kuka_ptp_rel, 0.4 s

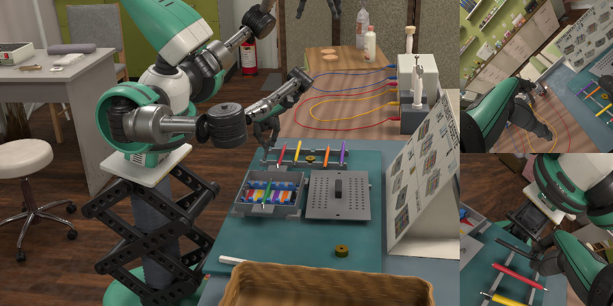R joints 107 6 -87 84 127 -104 -104, 376 65 70, 2 1 -100, -99 -13 -2, 5, tips 15 36 125, 24 55 126, 7 56 125, -10 41 59, -21 41 54. L joints 140 56 -68 91 89 -111 35, 480 281 409, 0 0 -100, -100 0 0, 96, tips 15 12 123, 21 -106 124, 4 -106 125, -13 -107 122, -28 -104 102. Torso joints 148. Base. Camera 893 -1366 765, -37 82 -43, 92 38 -8

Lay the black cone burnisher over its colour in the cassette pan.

R: PTP_REL {A1 4.33, A2 12.31, A3 -1.05, A4 5.70, A5 -3.22, A6 -1.64, A7 -7.56}
R: GRIP(0.0)
L: PTP_REL {A1 0.20, A2 -0.01, A3 0.09, A4 -0.17, A5 0.02, A6 -0.15, A7 -0.11}
SET_torso({t1 -1.0})
